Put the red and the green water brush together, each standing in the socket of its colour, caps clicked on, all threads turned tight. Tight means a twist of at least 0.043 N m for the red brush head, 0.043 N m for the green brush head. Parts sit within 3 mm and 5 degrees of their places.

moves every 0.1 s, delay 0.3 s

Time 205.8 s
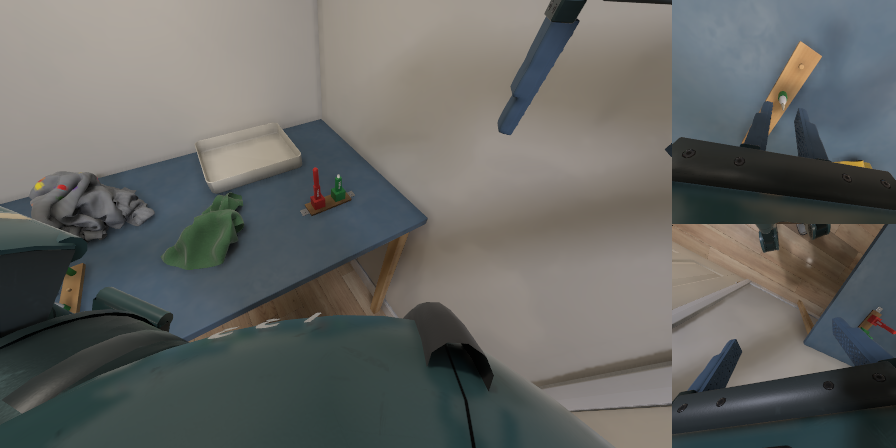C550 R551527295500600500406500535110e606486245 L353618301499600499431499428028e373537234 E520550

L500509500
hold
L500500499
L500499499500500500479
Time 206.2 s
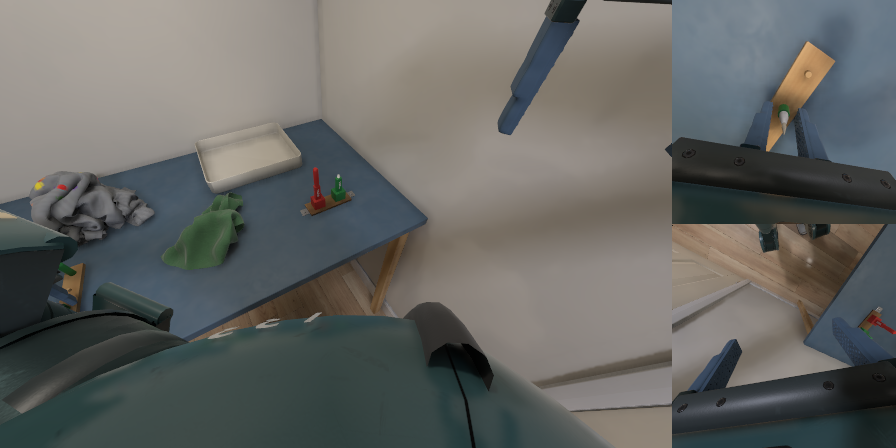C550 R551527295500600500406500535110e606486245 L353630301501600500431500428028e372540237 E520550

hold
L500500500
hold
hold
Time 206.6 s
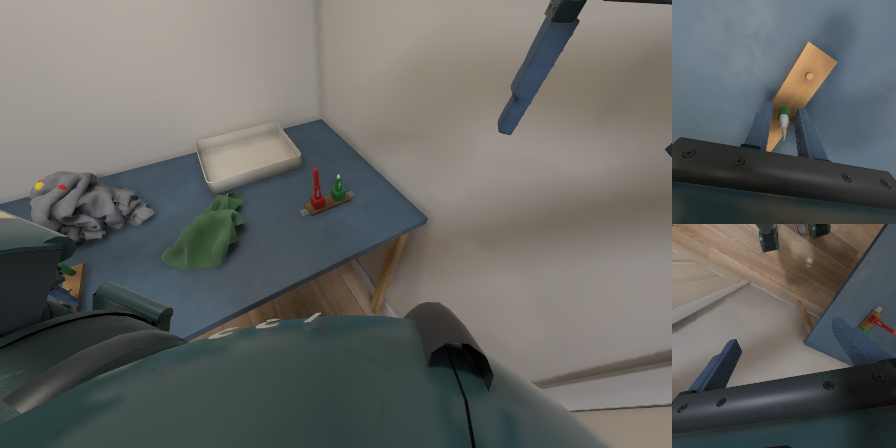C550 R551527295500600500406500535110e606486245 L353631301500600500431500428028e372540238 E520550

hold
L500493500e501502496
L501484501
L504470503500499500500
